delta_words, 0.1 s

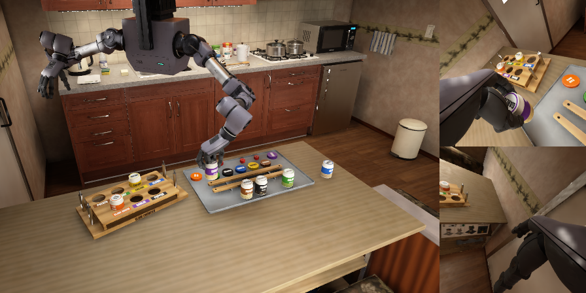R -735 482 1401, 0 100 0, -36 0 -93, 96, tips 15 -12 123, 26 105 124, 5 106 125, -16 106 122, -40 102 103. L -28 650 1046, 1 100 0, 99 -1 12, 41, tips 15 -19 124, 23 -75 125, 5 -74 125, -12 -42 56, -28 -39 51. Base. Camera 1673, 0 48 88, 100 -1 0

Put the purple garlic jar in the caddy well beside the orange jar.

R right 0 L left 41 down 4 near 7 ccw 10 tipleft 1 close 15t503469491i499517496m500515496r500500500l500500501 B500500500
